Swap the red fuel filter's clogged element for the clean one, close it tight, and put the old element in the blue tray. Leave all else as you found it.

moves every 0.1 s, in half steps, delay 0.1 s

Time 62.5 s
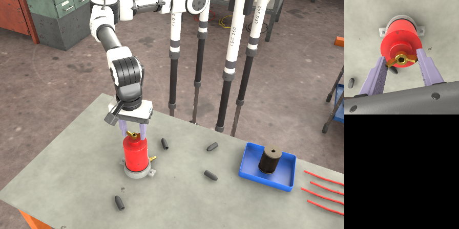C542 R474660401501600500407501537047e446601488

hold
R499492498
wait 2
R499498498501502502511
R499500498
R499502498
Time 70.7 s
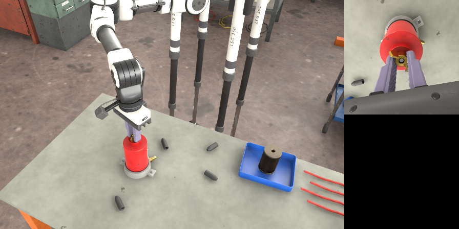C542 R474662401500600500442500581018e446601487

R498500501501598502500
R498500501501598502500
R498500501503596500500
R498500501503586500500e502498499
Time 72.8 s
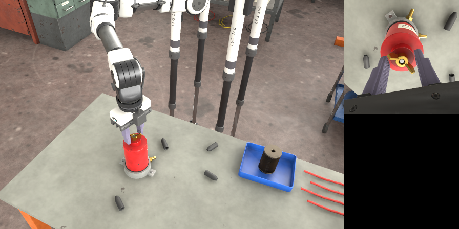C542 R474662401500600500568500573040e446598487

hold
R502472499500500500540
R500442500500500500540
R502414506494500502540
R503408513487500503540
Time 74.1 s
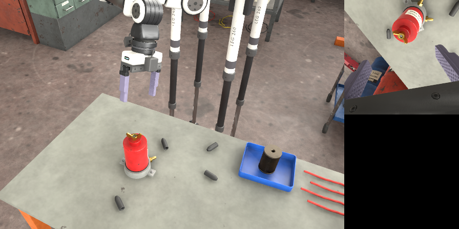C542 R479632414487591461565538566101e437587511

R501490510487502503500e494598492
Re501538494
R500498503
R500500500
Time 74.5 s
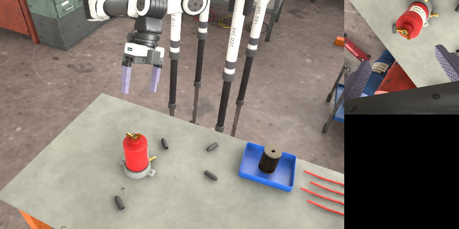C542 R479629416485587454564545562101e434609509

hold
R500500500500500500500
R500500500
hold
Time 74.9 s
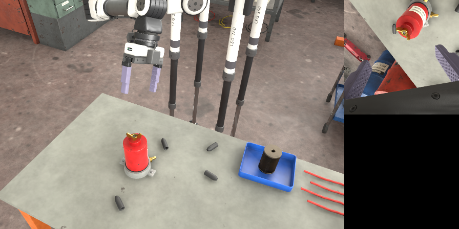C542 R479629416485587454564545562101e434609509

hold
hold
hold
hold
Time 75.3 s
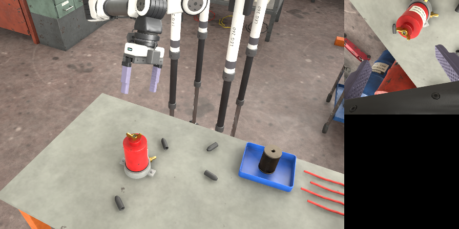C542 R479629415485587454564544562101e434609509

hold
hold
hold
hold
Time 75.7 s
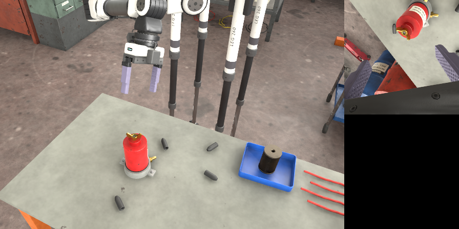C542 R479629416485587454564544562101e434609509

done
